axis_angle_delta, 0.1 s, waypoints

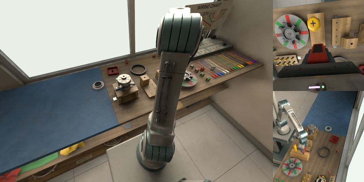R 459 -309 158, -5 -1 -100, 1 100 -2, 42. Camera -6 119 576, 59 -26 -76, -41 -91 0

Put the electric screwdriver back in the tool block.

position: 0.1 0.1 -0.2; rotation: 0.79 -0.44 -0.42 0.8; gripper: 3.2
